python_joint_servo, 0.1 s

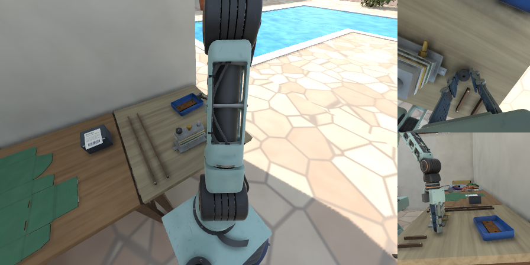R joints 31 30 -4 110 4 40 -77, 410 -261 38, 1 0 -100, 64 -77 0, 33. Torso joints 293. Camera -15 94 625, 54 -34 -77, -54 -84 0
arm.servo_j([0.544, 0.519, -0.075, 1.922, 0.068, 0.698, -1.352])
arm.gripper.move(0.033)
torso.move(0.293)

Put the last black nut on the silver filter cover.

arm.servo_j([0.594, 0.441, -0.014, 1.895, 0.019, 0.803, -1.564])
arm.gripper.move(0.023)
